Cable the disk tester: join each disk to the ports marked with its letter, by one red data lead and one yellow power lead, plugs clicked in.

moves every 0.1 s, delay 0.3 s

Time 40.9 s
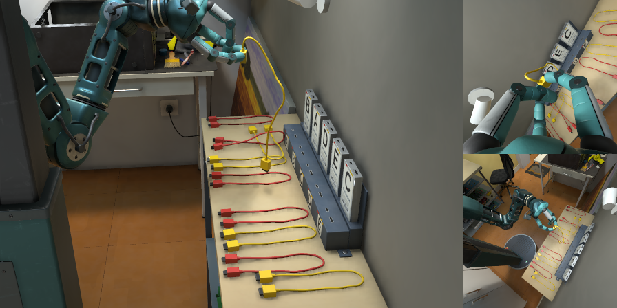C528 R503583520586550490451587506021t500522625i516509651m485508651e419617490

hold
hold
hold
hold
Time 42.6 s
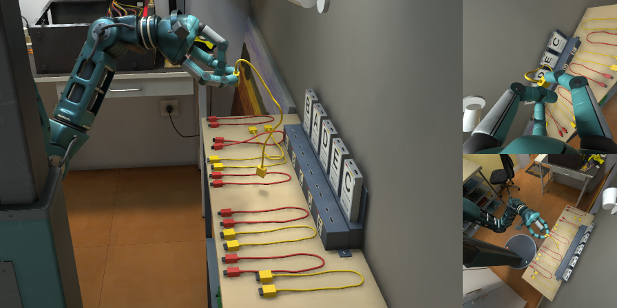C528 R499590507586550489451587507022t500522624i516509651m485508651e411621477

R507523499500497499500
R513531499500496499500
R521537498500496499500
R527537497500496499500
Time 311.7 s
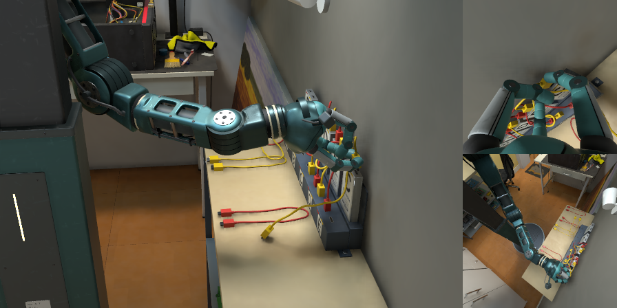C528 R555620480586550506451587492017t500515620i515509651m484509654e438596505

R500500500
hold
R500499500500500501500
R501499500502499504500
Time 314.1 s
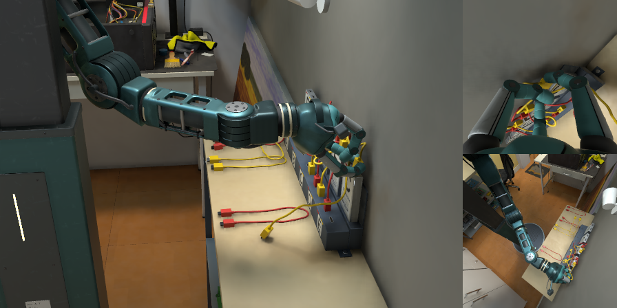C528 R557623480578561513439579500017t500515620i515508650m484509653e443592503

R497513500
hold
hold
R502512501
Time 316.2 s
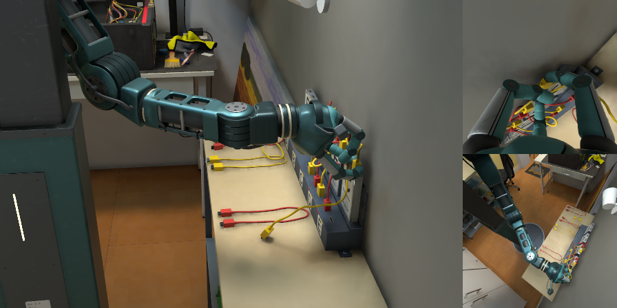C528 R556624480578562512438578500024t500515620i521512649m481511653e442593503

Ri494496504
Ri495497502
hold
hold
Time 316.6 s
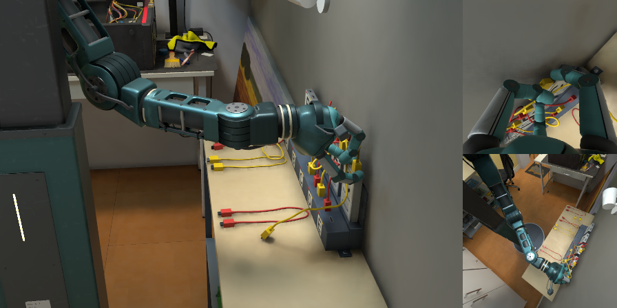C528 R556624480578562512438578500029t500515619i524514651m478513653e442593503

hold
R496498500
R491496501m500500499
R483495504498498503500
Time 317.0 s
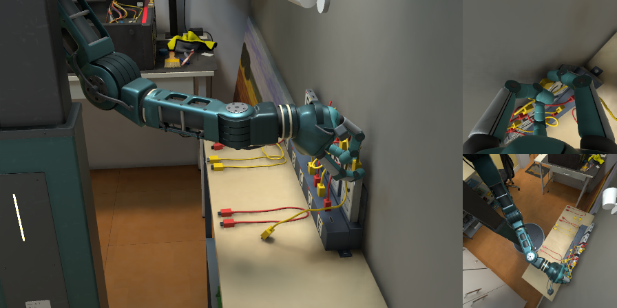C528 R556624480578562512438578500025t500515620i521512652m479512653e442593503

R477495507497495508500
R473498512495493513500
R472503515495493516500
R472508517495494518500
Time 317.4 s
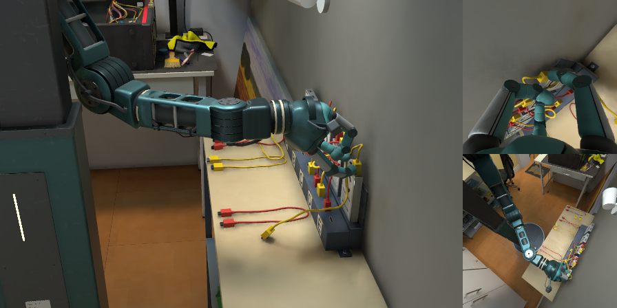C528 R551622482576564513436576497025t500515619i521512652m480512652e439596504

R472512516495495519500
R472514515494496519500
R473516513495497520500
R473517512495498520500
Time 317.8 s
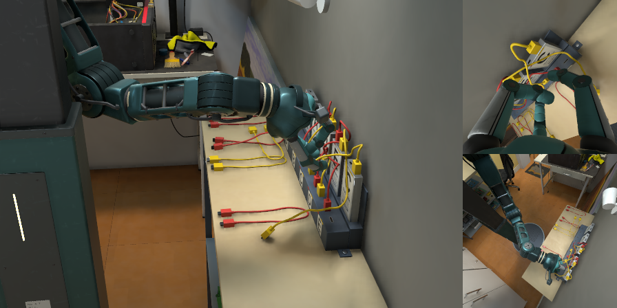C528 R541624487560579514422562487025t500515619i521512652m480512652e434599507

R474517511495498519500
R474519511496499520500
R474520510496500520500
R474521509496501520500
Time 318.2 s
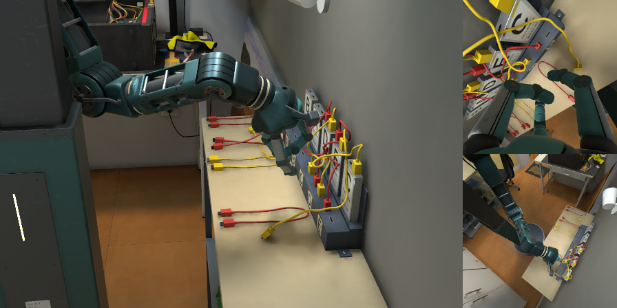C528 R527632494532594509408533479025t500515620i521512652m480512652e434600510

R474522509495502519500
R475523508495502519500
R475525507496503519500
R478524505496503519500
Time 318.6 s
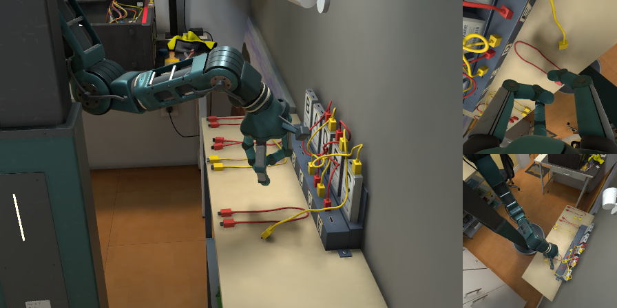C528 R515640498504600504402505479025t500515619i521512652m480512652e435600512

R480524504495503519500
R485522504495503519500
R490520503497502518500
R496514501498501514500
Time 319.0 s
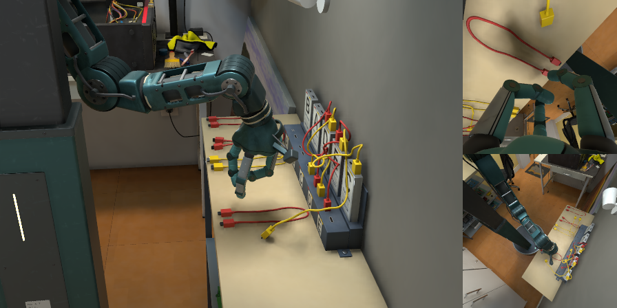C528 R504651500476597498404476483025t500515620i521512652m480512652e437599515

R499509500499501509500
R500504501
hold
R499500500
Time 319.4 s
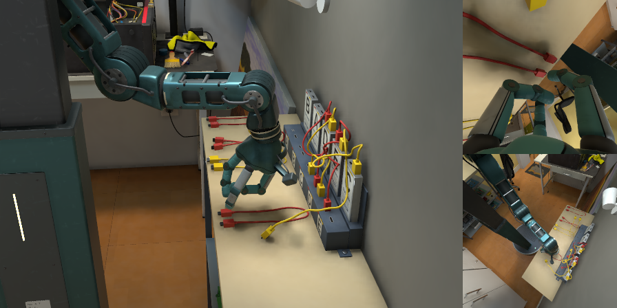C528 R500658501454589495412454487025t500515619i521512652m480512652e445594516

hold
Ri498499501m502499501
hold
hold
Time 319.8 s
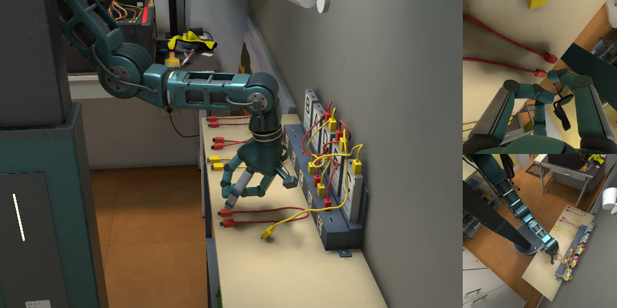C528 R499658501453588495413452488025t500515620i521512652m480512652e447592515

R500500500
hold
hold
hold
hold
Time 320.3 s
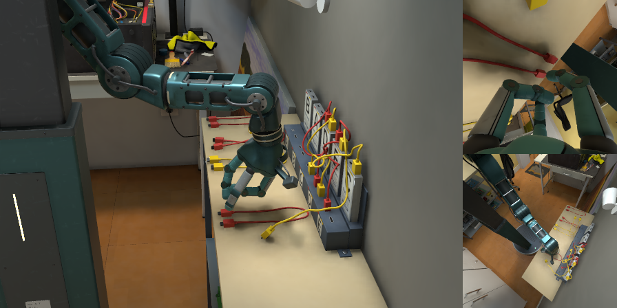C528 R499659501453588495413452487022t500515619i519511653m481511653e447593515

hold
hold
R500506500498500500500
R500513500496500501500
R499514500
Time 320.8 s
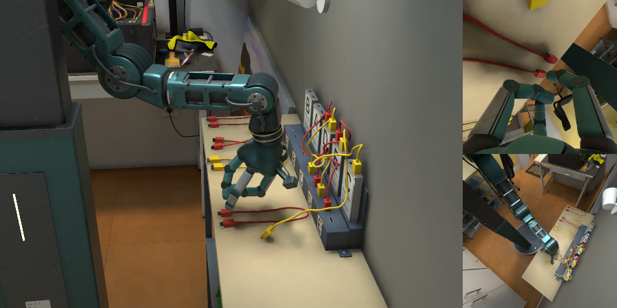C528 R499659501453588495413452487022t500515619i519511653m481511653e447593515

R500510500
R500507500
R500505500
hold
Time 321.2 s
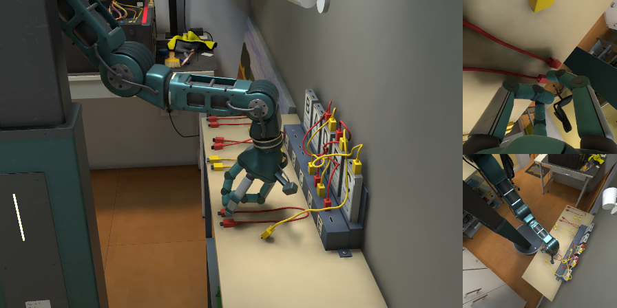C528 R499663501452587492413451489022t500515620i519511653m481511653e448592516

hold
Rm500500499
hold
Ri492495500m508495500
Ri478487487m521488488
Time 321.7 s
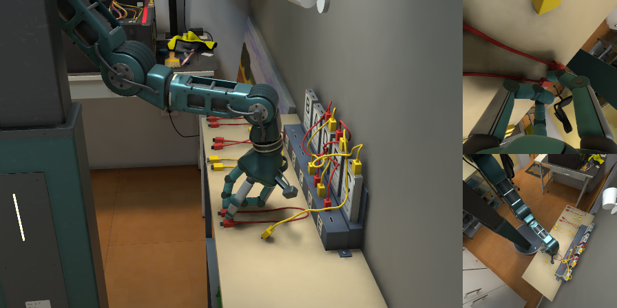C528 R499665501452587492413451489022t500515619i519511653m482511653e449591516

Ri478487486m522487486
Ri478487485m522487485
Ri479488485m521488485
Rm521488485
hold
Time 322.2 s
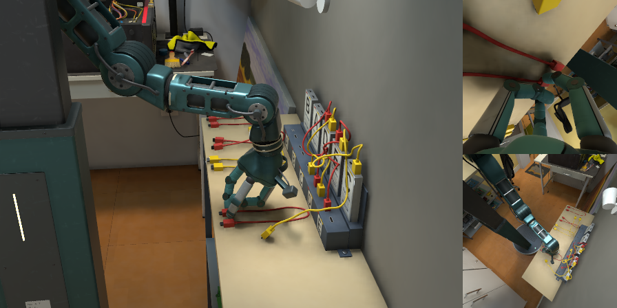C528 R499665501452587492413451489012t500515620i512507651m487507651e449592516

Ri479488485
hold
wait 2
R500496500
R500490500500500498500
